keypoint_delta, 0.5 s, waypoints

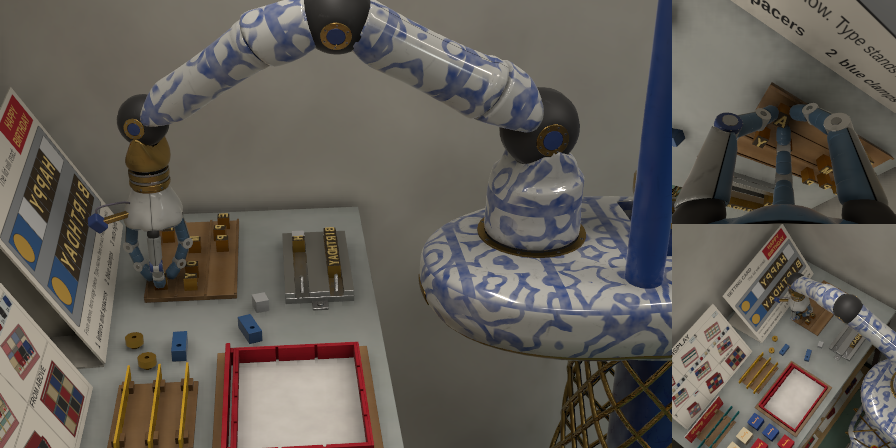R -282 819 1441, 0 100 0, -11 0 99, 17, tips 0 -16 147, 15 8 147, -15 8 147. Base. Camera 851, -1 46 89, 100 2 0

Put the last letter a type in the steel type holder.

R507473503498499514502499485t500508496i488494494m512494494
